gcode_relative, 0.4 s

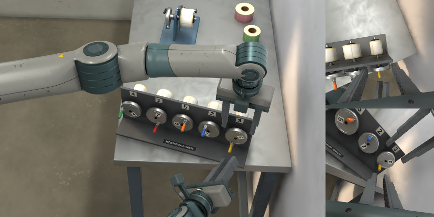R 814 292 917, 46 85 -27, 76 -21 62, 18. L 835 365 988, 2 8 -100, 96 -28 0, 64. Camera 671 -434 2028, -3 63 -78, 100 5 0

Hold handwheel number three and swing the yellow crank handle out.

T1 G91 G1 X-22.6 Y-24.4 Z26.4 A-0.1 B0.0 C-0.3 S50.4
T2 G91 G1 X-28.6 Y10.2 Z25.6 A-0.6 B-2.5 C-14.7 S63.6
